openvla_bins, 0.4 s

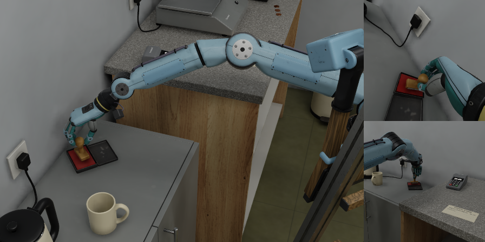R -327 64 1574, -21 81 55, -94 -1 -34, 24, tips 15 29 124, 21 69 125, 4 68 125, -12 64 122, -27 66 109. Camera 1103, 1 -79 -61

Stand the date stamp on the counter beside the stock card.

135 104 107 128 128 128 24 128 130 128 128 127 128 128 127 128 128 127 128 128 127 128
